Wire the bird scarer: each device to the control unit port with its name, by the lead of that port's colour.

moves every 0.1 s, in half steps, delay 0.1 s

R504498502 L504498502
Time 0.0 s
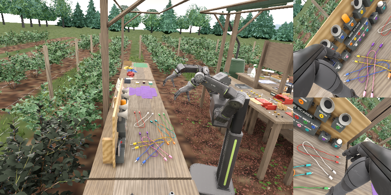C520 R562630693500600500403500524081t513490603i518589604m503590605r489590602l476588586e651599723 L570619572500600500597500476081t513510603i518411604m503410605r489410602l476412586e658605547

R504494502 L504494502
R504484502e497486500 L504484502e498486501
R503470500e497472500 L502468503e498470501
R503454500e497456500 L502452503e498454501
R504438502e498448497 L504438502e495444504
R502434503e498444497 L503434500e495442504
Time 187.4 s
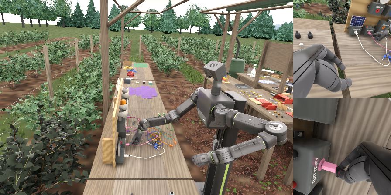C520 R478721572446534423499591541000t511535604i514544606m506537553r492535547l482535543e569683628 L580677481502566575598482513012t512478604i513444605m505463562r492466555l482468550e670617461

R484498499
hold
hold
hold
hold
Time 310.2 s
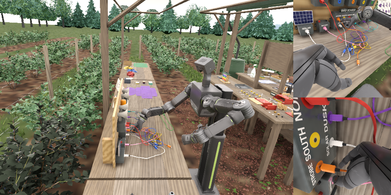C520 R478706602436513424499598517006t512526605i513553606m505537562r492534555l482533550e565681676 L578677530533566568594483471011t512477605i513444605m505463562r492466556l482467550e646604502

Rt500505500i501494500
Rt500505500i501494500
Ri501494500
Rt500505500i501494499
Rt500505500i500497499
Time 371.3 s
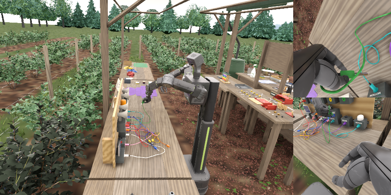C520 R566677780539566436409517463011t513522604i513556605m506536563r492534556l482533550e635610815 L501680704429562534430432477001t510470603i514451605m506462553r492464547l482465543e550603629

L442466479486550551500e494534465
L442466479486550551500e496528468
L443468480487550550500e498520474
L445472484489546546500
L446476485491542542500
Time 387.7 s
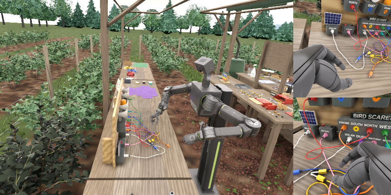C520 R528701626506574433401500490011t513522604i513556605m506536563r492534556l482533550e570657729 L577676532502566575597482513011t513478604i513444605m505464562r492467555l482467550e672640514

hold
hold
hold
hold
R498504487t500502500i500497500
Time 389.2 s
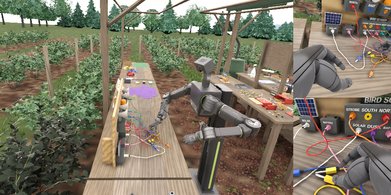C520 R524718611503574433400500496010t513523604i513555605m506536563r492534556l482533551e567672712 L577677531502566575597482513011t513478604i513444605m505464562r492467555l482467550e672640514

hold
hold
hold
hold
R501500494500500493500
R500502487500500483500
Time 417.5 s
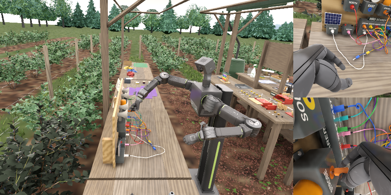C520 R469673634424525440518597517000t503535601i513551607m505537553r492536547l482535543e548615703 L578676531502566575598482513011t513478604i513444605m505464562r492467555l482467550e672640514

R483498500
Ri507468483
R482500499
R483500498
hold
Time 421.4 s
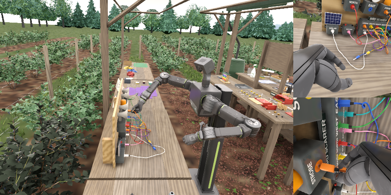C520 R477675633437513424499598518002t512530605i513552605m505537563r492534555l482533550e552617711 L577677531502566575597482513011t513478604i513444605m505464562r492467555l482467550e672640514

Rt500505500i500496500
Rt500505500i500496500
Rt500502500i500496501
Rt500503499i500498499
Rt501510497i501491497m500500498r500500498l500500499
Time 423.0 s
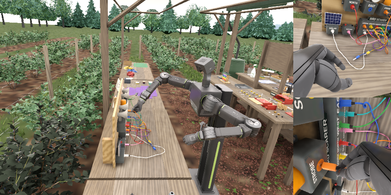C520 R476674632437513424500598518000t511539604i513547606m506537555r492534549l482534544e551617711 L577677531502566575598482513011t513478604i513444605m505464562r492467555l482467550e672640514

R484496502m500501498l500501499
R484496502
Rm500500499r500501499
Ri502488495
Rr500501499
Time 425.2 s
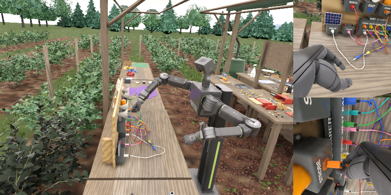C520 R473674631436513424499598518000t507545601i515539603m505538552r492536547l482535543e550618708 L577677531502566575598482513011t513478604i513444605m505464562r492467555l482467550e672640514

R505500504e503488500
R505498504e501494502
Rt507507498
Rt507500500i501498499m500500502r500500501l500500501
R502498503t506487503i499509502m500499506r500498505l501498503
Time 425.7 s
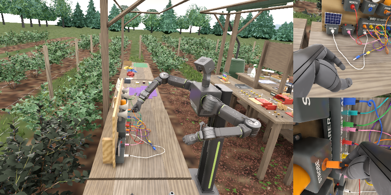C520 R473674631436513424499598518000t507544601i515539603m505538552r492536548l482535543e550617709 L577677531502566575597482513011t513478604i513444605m505464562r492467555l482467550e672640514

Rt506479503i498517502m500499507l500499504
Rt505479503i497518502m500499509r500498506l500499503
Ri497518502m500499508
Ri499506501r500500503l500500501
Ri500501500m500500505l500500501
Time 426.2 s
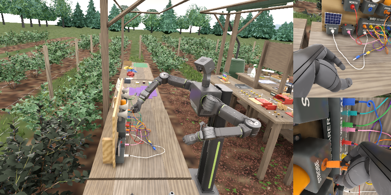C520 R474674632436513424499598518011t512523604i513558605m506536562r492534554l482533547e550617709 L577677531502566575598482513011t513478604i513444605m505464562r492467555l482467550e672640514

Rr500500501
Rm499501503l500500501
Ri500499500l501499502
Rm499500501
Rl500500501
Rl500500501
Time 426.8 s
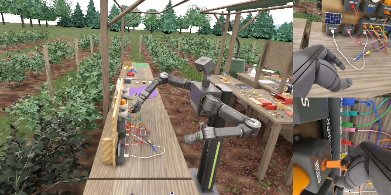C520 R474674632436513424499598518012t512522604i513556605m505537565r492534555l482533550e550617709 L577677531502566575598482513011t513478604i513444605m505464562r492467555l482467550e672640514

Rm500500499
hold
Rm500500499
Rm500500499
R504500502507504502500
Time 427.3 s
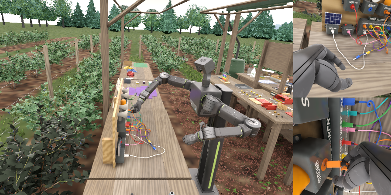C520 R474674632436513424499598518012t512522604i513556605m505537563r492534555l482533550e550617709 L577677531502566575598482513011t513478604i513444605m505464562r492467555l482467550e672640514

R506502505512508503500m501499499
R509502508518510504500
R510504510521512504500
R510502510524512505500
R513502510524512505500
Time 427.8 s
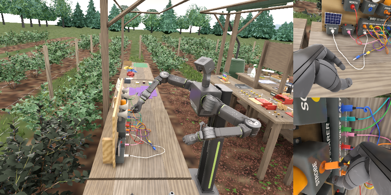C520 R475675633432520430498596529011t512522604i513556605m506536562r492534555l482533550e550613707 L577677531502566575597482513011t513478604i513444605m505464562r492467555l482467550e672640514

R513502510522512506500
R513502510522512506500
hold
R506500505510506503500
hold
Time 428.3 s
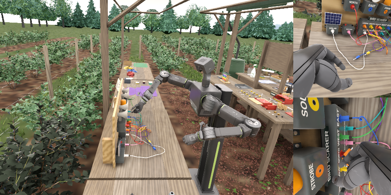C520 R476675634426526438498591541011t512522604i513556605m506536562r492534555l482533550e550611704 L577677531502566575598482513011t513478604i513444605m505464562r492467555l482467550e672640514

R502500503t501503500i500498500
Rt501505500i500496500
Rt500505500
Rt500504500i500496500m499501500
Rt500504500i500496500
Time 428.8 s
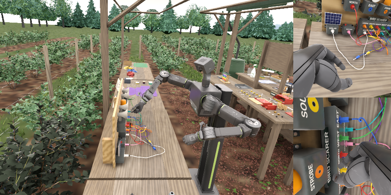C520 R476675635426526438498591542004t513527604i513552605m506536562r492534555l482533550e550611704 L577677531502566575597482513011t513478604i513444605m505464562r492467555l482467550e672640514

Rt500504500i500496500
Rt500504500i501495500
Rt500504500i501495500
Rt500504500i501495500
Rt500504500i501495500
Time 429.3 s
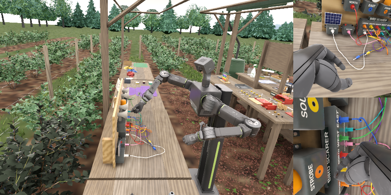C520 R476676635426527438498591542000t513533605i514546606m505537562r492534555l482533550e550611704 L577677531502566575597482513011t513478604i513444605m505464562r492467555l482467550e672640514

Ri500497500
Rt500506498i500494498l500500499
Rt501512496i502488495m500500497r500500498l500500498
R500498500l501500498
R499496498t501505498i501495498r500500497l501500498
R498494497m500500497l501500498
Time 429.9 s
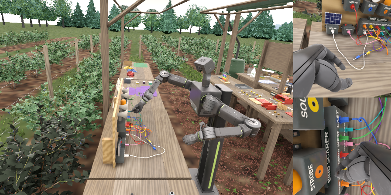C520 R476675634426526438498591542000t513535604i515543605m505537559r492534553l482533548e550611704 L577677531502566575597482513011t513478604i513444605m505464562r492467555l482467550e672640514

R499492496t500504498r500500498
R499492496i500496499r500501498l500501499
R501492494l500501499
hold
R500494497t501504499
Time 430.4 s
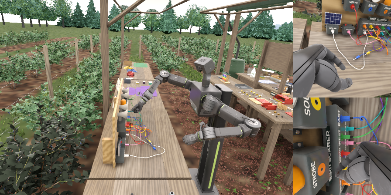C520 R476674633426527438498591542000t512535604i514544606m505537557r492534551l482534546e549611703 L577677531502566575597482513011t513478604i513444605m505464562r492467555l482467550e672640514

hold
hold
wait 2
R502498503t501504498
Rt500499499i500500499m500500501r500500501l500500501
Rt500492500i499508500m500500504r500500502
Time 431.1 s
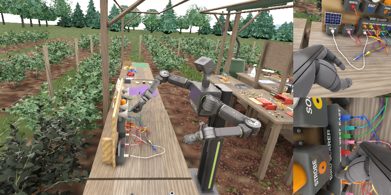C520 R475674633426527438498591542000t512534604i514543606m505537557r492534551l482534546e549610703 L577677531502566575597482513011t513478604i513444605m505464562r492467555l482467550e672640514

Rt500487500i499514500m500500505l500500503
Rr500500502
hold
Ri499503500r500500502
Ri499501500l500499501
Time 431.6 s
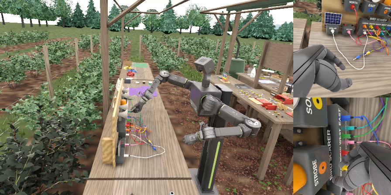C520 R475674633426526438498591542013t512522604i513557606m505537562r492534554l482534549e549610703 L577677531502566575597482513011t513478604i513444605m505464562r492467555l482467550e672640514

R504498505t500500501 L498498504
R510488520500500503500r500500501 L480498510499498496500
R521478542498498507500 L457498520498496491500
R542480566499494516500t500501500 L427498532495494486500
R565490584500488523500 L402498546492492483500
R587510592503480530500 L380498563491488482500e360462430
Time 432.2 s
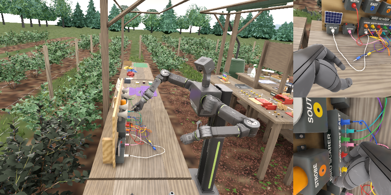C520 R479671639426523437493591541013t512522605i513557606m505537562r492534555l482533550e554610713 L570677534504567575596477515011t513478604i513444605m505464562r492467555l482467550e663635507

R600524593504476535500 L368498577488486481500e339466436
R603536587504476539500 L365498589488484484500
R601540584507476542500 L369498599486484488500
R593544580510476543500 L378500604487482492500
R584542579511478542500 L386502608488482497500
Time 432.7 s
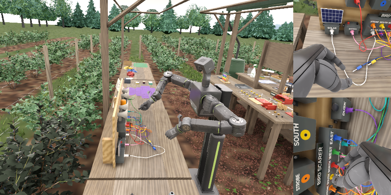C520 R497677657432508427465584541012t512522605i513557606m505537562r492534555l482533550e570623737 L544677549507571570591467525011t513478604i513444605m505464562r492467555l482467550e630629497

R580542577514478542500 L394502612487482500500
R578540577517480540500 L401504615488480504500
R578536577520478537500 L405506619488480507500
R576532575524478535500 L407510625488478511500e334492559
R575528574527478532500 L409514629488476514500
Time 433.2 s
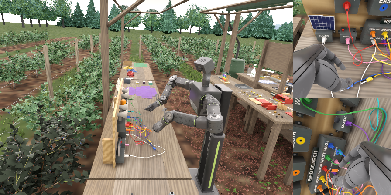C520 R513684672442499418439567543012t512522605i513557606m505537562r492534555l482533550e591634750 L523679570499577563587469539011t513478604i513444605m505464562r492467555l482467550e597627502

R574522572530478530500 L411518632489474518500
R576516571533478528500 L411526635491472522500
R577512570535476524500 L412532636492472526500
R580506570537476522500 L417536632494472529500
R582500569538474521500 L427538625494472532500e397552633
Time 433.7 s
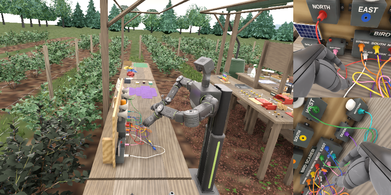C520 R528689686455507411422544544012t512522605i513557606m505537562r492534555l482533550e612633755 L504684596480580556582482555011t513478604i513444605m505464562r492467555l482467550e568631523

R584494569542472519500 L439536608497476532500e422548619
R587488569545470516500 L452532589499480528500
R592480573547468512500 L465524564500484523500
R596472575550462510500 L477518542500488517500e473516560
R603462577554454505500e541356474 L487510522
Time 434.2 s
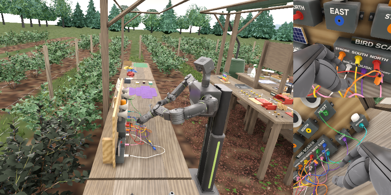C520 R545687701469528409410522537012t512522605i513557606m505537562r492534555l482533550e634623755 L493691615459576550575497566011t513478604i513444605m505464562r492467555l482467550e556639542

R605452573556448498500e507326462 L494504509500496507500
R595448563551446492500e477324452
R580450550544450489500e458340447
R560458537534458489500e450376450
R544466525524468492500e453408458
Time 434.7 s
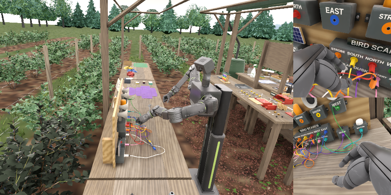C520 R564680715497559420402515514012t512522605i513557606m505537562r492534555l482533550e633592746 L491692617455574549574500568011t513478604i513444605m505464562r492467555l482467550e555639544

R526478515514480495500e465446474
hold
hold
hold
hold
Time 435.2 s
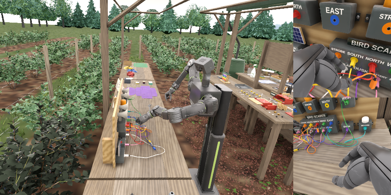C520 R568677718508566425402517504012t512522605i513557606m505537562r492534555l482533550e629585743 L491691617455574549574500568011t513478604i513444605m505464562r492467555l482467550e555639544

hold
hold
R502498496 L502500496
R504498495 L501500494
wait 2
R502498496
hold
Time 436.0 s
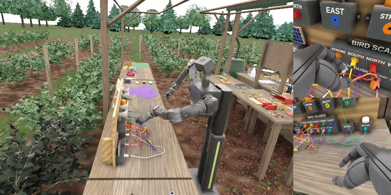C520 R568677718508566425402517505012t512522605i513557606m505537562r492534555l482533550e629584742 L491692617455574549574500568011t513478604i513444605m505464562r492467555l482467550e555639544

hold
L494502505t500499500i500502500
L484508515500498500500t500494499i501506499r500500499
L472516523t500498500i500502500r499500500
L466524531500496500500t500495499i500505499
L466532531500496500500t501488496i502512496m500500498r500499498l500500498
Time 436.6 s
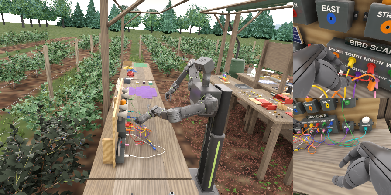C520 R568677718508566425402517505012t512522605i513557606m505537562r492534555l482533550e629584742 L486695620454575548573500569005t513474604i513448605m505464562r491467555l482467550e554640549

L468540527500496500500t500499500i500501500m500500501r500499500l500500501
L476538518t500492498i501507498m500500499r500500499l500500499
L486536511t499507503i498492503m500500501r500500501l500500501
L494526505t499505502
L498518501r500500501
